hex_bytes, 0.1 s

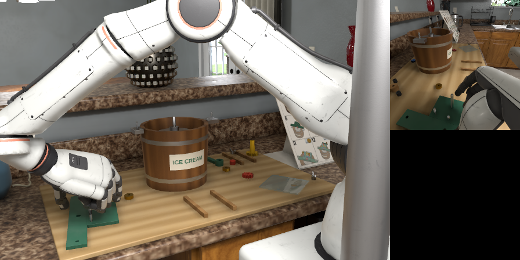R -257 366 841, -14 84 53, 96 0 27, 66, tips 21 7 177, 21 126 179, 9 62 106, -14 57 94, -31 55 85. Base. Camera 430, -1 24 97, 100 3 0

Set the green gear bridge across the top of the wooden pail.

7F680281A800800800850800800800800800800800800800800800800800800800800800800
